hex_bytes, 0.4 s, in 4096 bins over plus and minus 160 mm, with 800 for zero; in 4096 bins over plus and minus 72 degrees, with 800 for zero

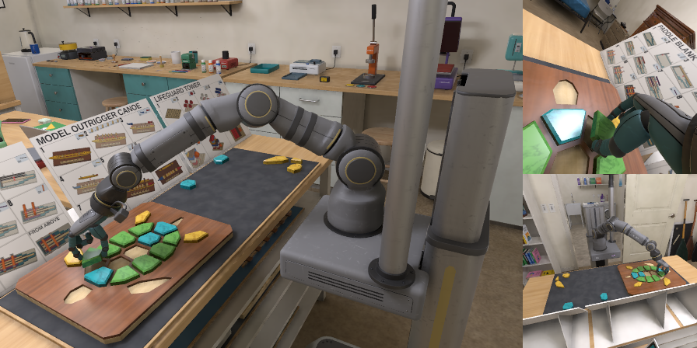R -404 526 704, 0 100 0, -98 0 -20, 24, tips 13 13 104, 13 63 105, 5 38 52. Base. Camera 589, -2 44 90, 100 4 0

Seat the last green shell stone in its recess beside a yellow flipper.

80780380E8008027F7E3B800800800800800800800800800800800800
